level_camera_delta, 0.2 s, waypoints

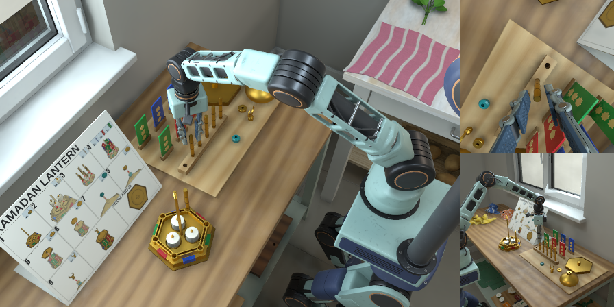R -106 1114 869, 0 100 0, -94 0 -33, 29. Base. Camera 1242, 1 81 59, 100 -1 0

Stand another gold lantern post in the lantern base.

R500504500500500500500 B500500500
